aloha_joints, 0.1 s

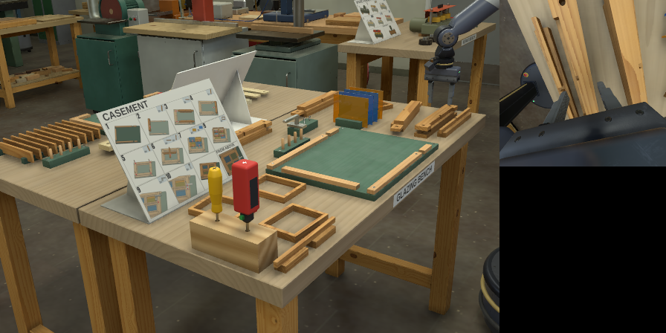R joints -44 44 85 0 51 119, 402 331 91, 0 0 -100, 96 27 0, 57. Torso joints 571. Base. Camera -620 2077 642, 71 -59 -38, -65 -76 -4
[-0.770, 0.769, 1.478, -0.005, 0.896, 2.075, 0.51, 0.571, 0.000, 0.000, 0.000]

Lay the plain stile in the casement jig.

[-0.786, 0.811, 1.449, 0.000, 0.883, 2.142, 0.51, 0.571, 0.000, 0.000, 0.000]
